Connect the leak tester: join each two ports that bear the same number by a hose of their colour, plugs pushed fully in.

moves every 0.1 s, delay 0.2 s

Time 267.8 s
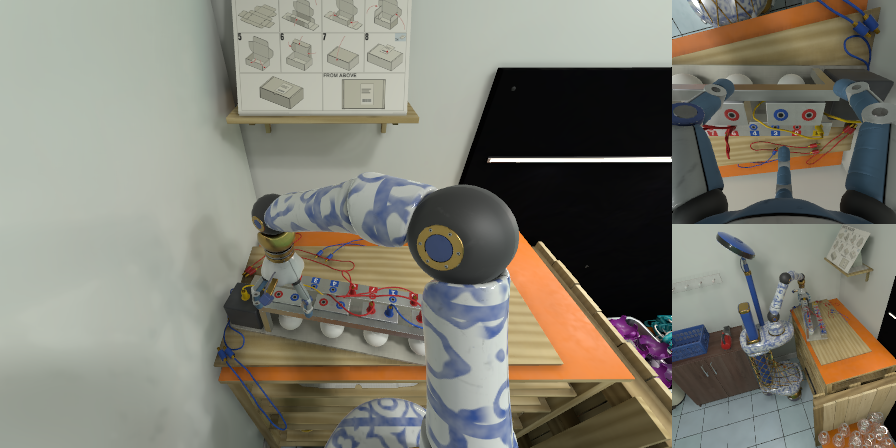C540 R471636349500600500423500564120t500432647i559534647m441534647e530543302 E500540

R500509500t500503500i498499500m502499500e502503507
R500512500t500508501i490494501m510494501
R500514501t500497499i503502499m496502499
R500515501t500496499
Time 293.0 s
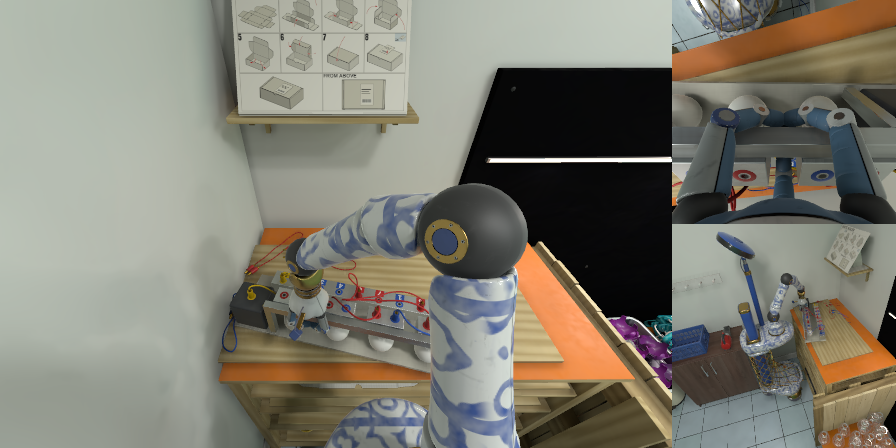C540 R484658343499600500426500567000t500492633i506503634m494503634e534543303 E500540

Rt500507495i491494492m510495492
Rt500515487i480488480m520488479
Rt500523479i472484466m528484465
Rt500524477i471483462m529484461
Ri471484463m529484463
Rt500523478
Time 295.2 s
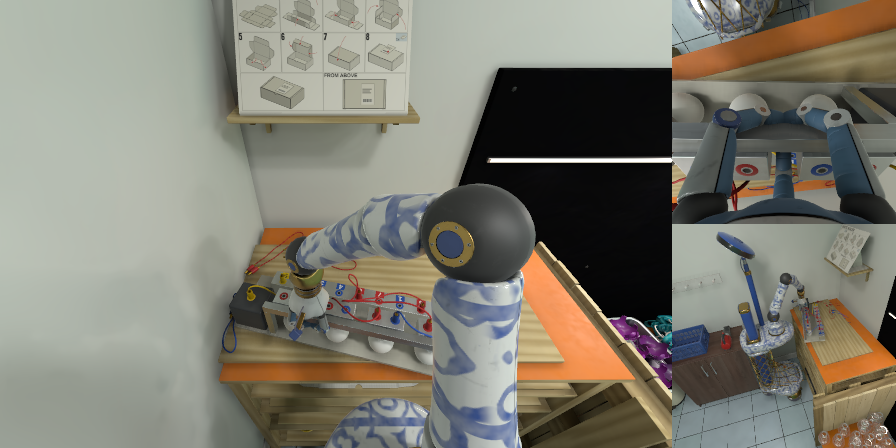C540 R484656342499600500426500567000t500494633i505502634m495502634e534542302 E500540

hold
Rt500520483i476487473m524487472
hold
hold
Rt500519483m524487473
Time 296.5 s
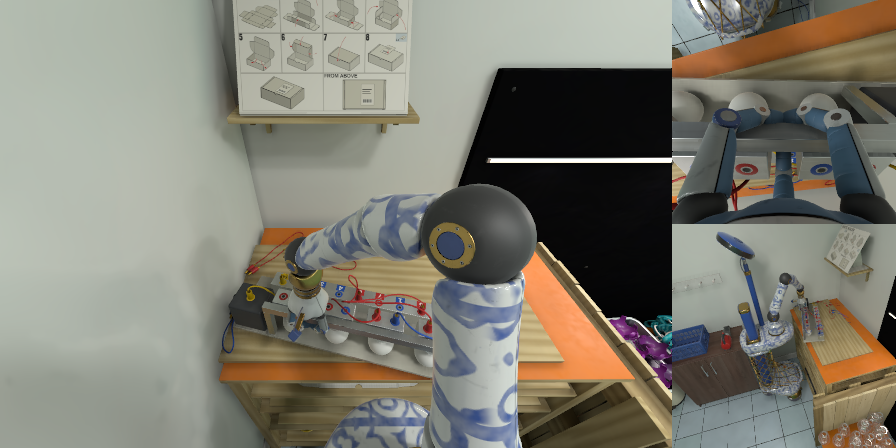C540 R484656341499600500426500567000t500493633i505502634m495502634e534542302 E500540

hold
hold
hold
hold
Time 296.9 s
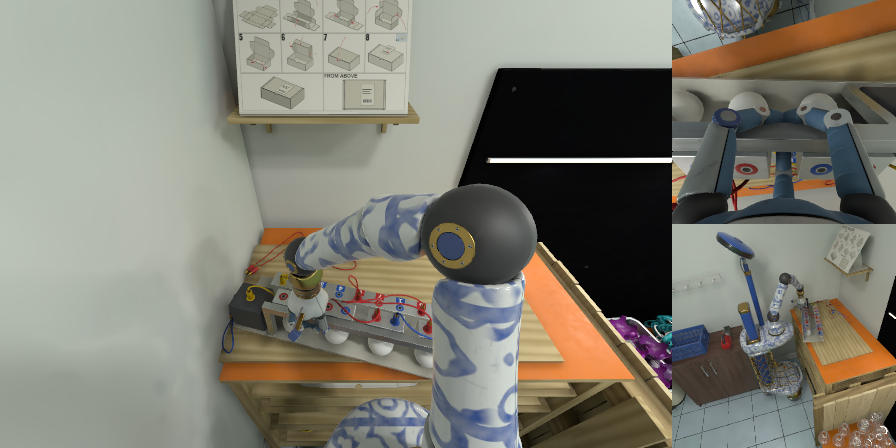C540 R484656341500600500426500567000t500493633i505502634m495502634e534542302 E500540

hold
Rt500520482m525486471
R503491508500499500500
R504492508i475486471
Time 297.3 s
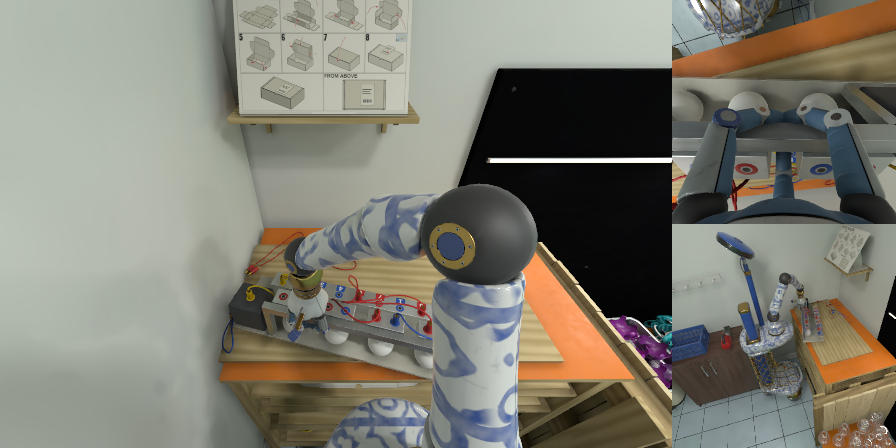C540 R484656341500600500426500567000t500493633i505502634m495502634e534542302 E500540

R506492509
R509492510
R512492511500498500500
R514492511
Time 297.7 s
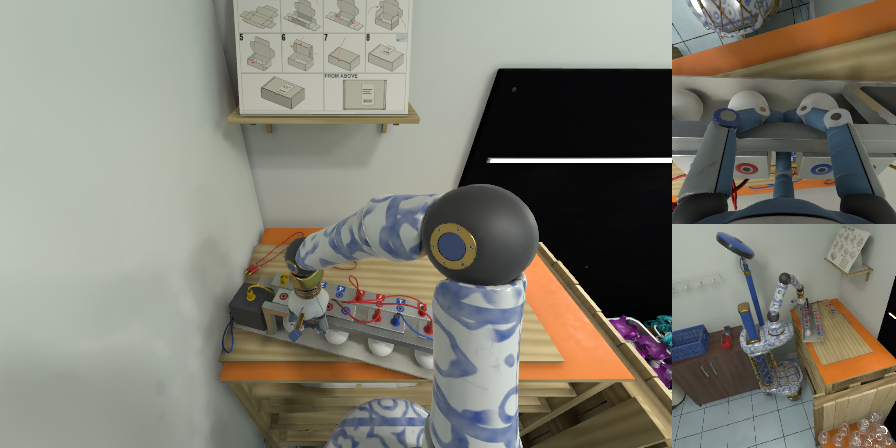C540 R485656342500600501426499567000t500493633i505502634m495502634e535542301 E500540

R516492511499498500500
R517492511
R516492511499498500500
R516493511499497500500i475486472
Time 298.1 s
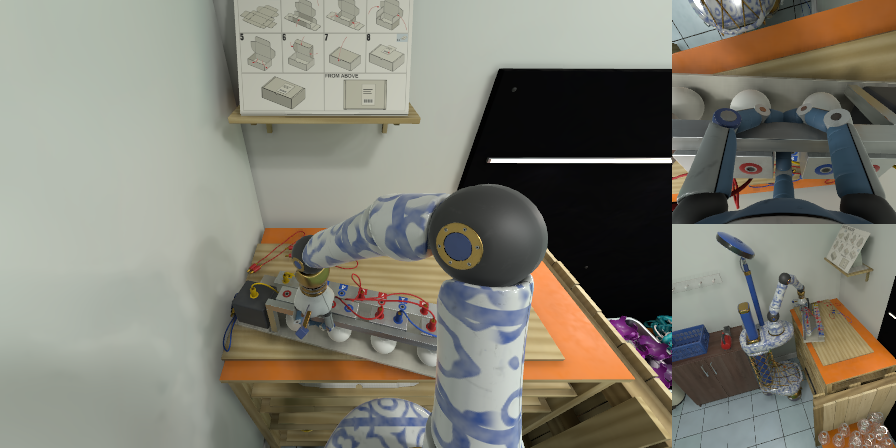C540 R489655343499600501425499566000t500493633i505502634m495502634e536541301 E500540

R515492509t500519483i476487473m524487472
R514490507m524487473
R513489506500498499500t500519484i476487474
R515490507500497499500t500518485i477487476m522487476
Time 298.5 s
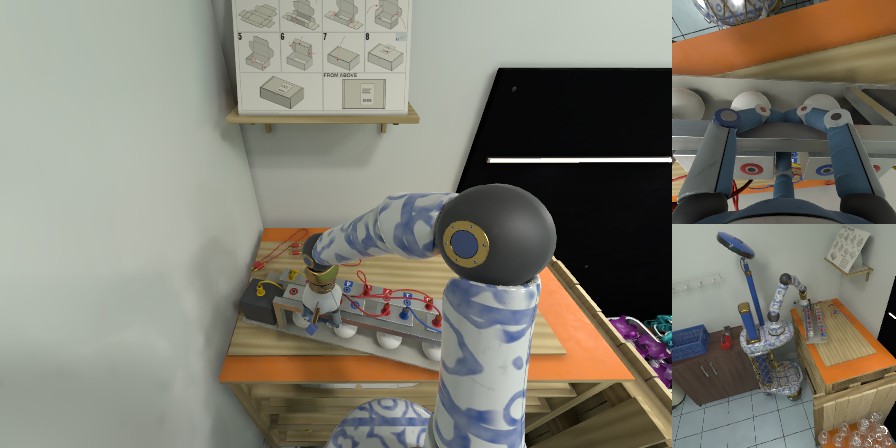C540 R493656345499600501424499565000t500494633i505503634m495503634e538541300 E500540

R516491508t500516486i479488478m521488478
R518491509499498499500t500514488i481489481m519489481e510500499
R517491509
R514490507499498500500
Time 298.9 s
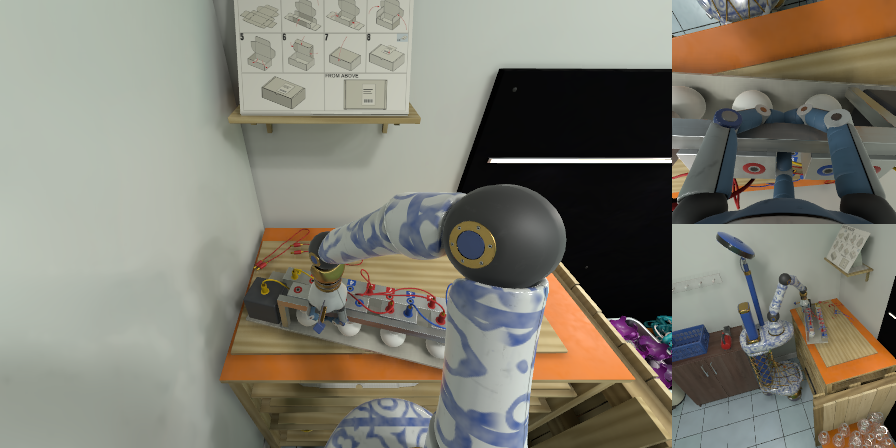C540 R497656347500600501423499563000t500494634i505503634m495503634e540541300 E500540

R513489506
R514489507499498499500t500514488i482489481m519489481
R516490508i482489482m518489482
R515491507
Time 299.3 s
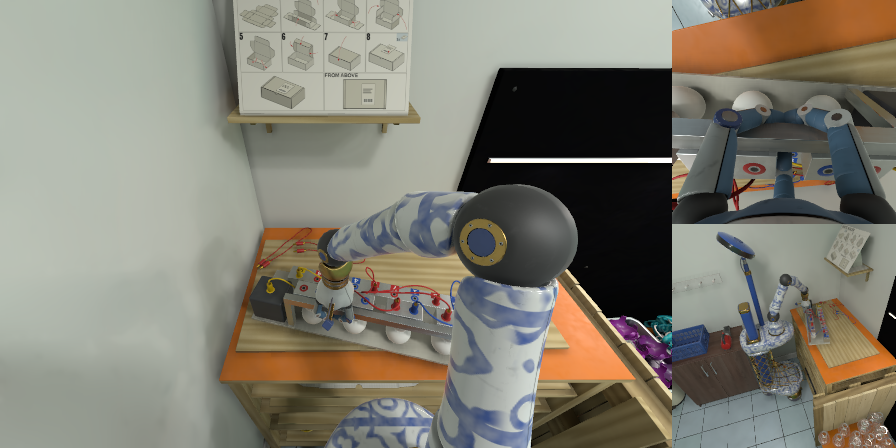C540 R500656348499600500421499562000t500494634i505503634m495503634e543541300 E500540

R512491506500498500500
hold
hold
Rt500513489i482490483m518489482
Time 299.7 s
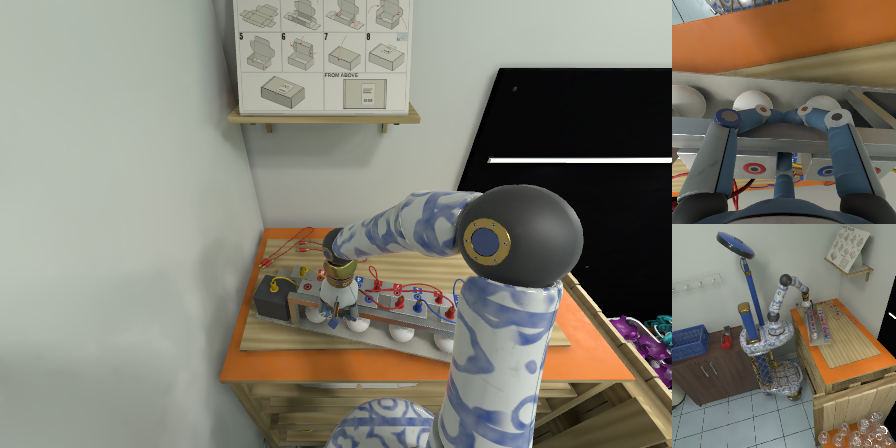C540 R502656349499600501421499561000t500494634i505503634m495504634e543541300 E500540

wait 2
R507489504m517489483
R505488504i483490483
R504487503
R503487502
Rt500512490i483490484m517490484
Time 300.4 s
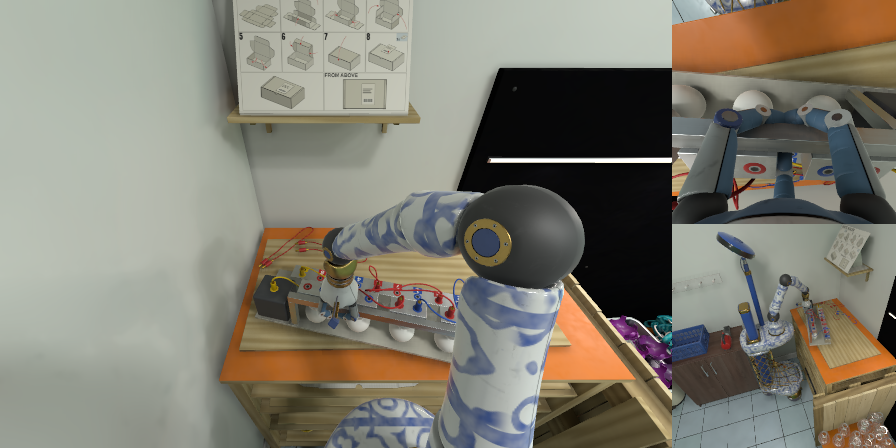C540 R502656349499600500421499561000t500494634i505503634m495504635e543541299 E500540

hold
Rt500511491i485491486m515491486
Rt500510492i487493488m513492488
Rt500509493i488493490m512493489
R504487502500500499500t500508494i490494491m510494491
Rt500506495i492495493m508495493
R503488502t500503497i496498496m504497496
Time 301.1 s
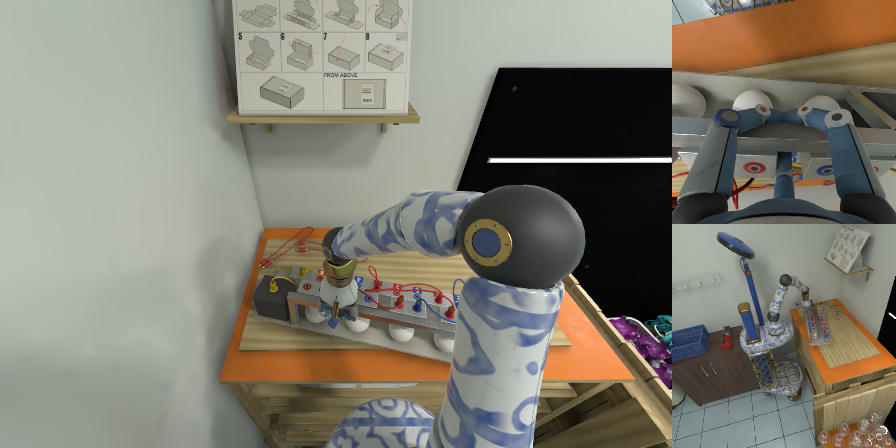C540 R501655348499600500421499561000t500494635i506503635m494504636e543541299 E500540

Ri497498497m503497496
Rt500503497i497498497
Rt500504496m504497496
hold
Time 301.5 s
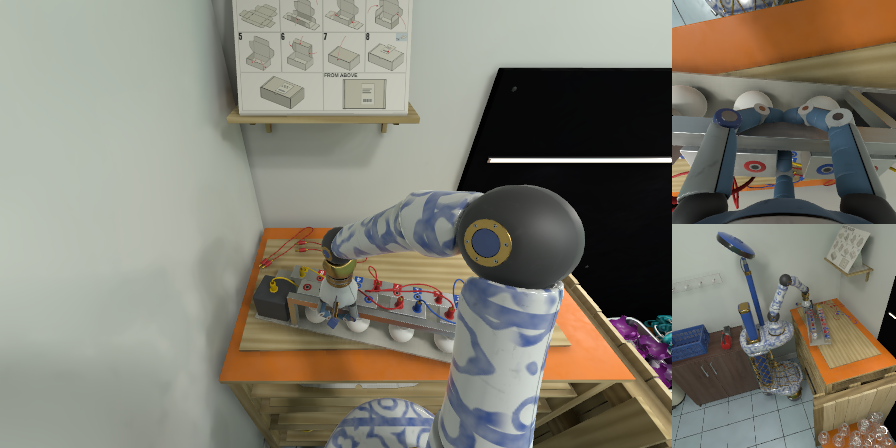C540 R501655348500600500421500561001t500491637i507503636m492505637e543541299 E500540

R505488504
R506488504
R508488504
R510489504500499500500
R512489504
R514489504
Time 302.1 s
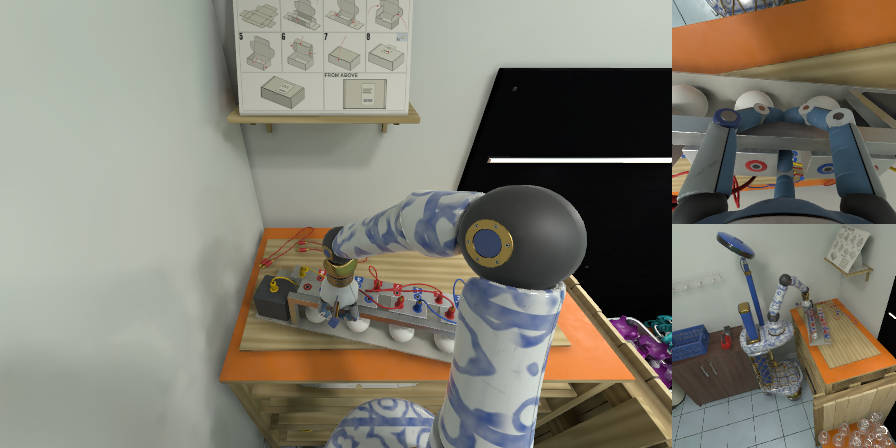C540 R502655348499600500421500561002t500491637i508504636m493507638e543541299 E500540

R515489504501499499500
R516489504
R515489504
R515489503500500501500
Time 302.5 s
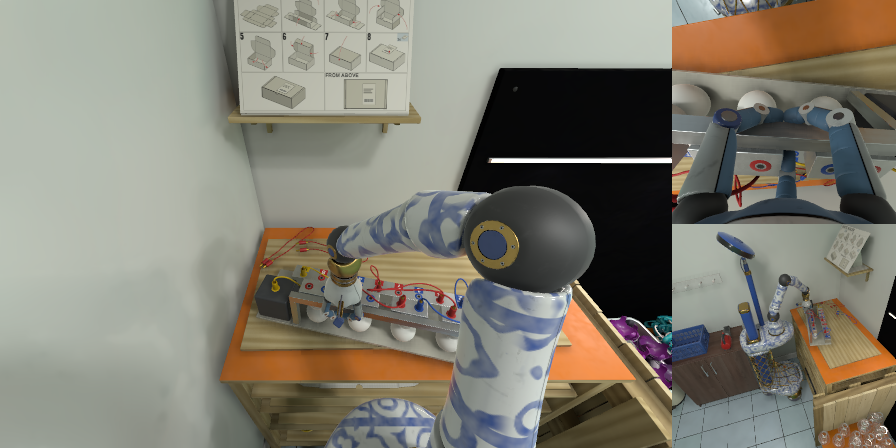C540 R505655348500600500420500559004t500491637i508504636m494511638e544540298 E500540

R515489503
R515489503501500500500
R513489503
R512489503
